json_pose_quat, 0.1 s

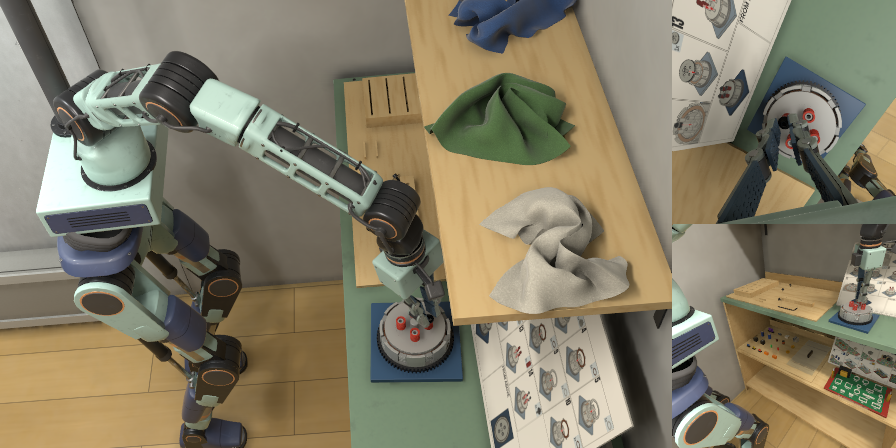R 580 -379 962, 17 0 -99, -77 -62 -13, 15. Base. Camera 476 -1106 2109, -2 63 -77, 99 -8 -9
{"arm": {"position": [0.580, -0.379, 0.962], "rotation": [0.036, -0.897, 0.434, -0.078], "gripper": 0.015}, "base": [0.000, 0.000, 0.000]}

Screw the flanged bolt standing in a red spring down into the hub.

{"arm": {"position": [0.580, -0.379, 0.960], "gripper": 0.000}}
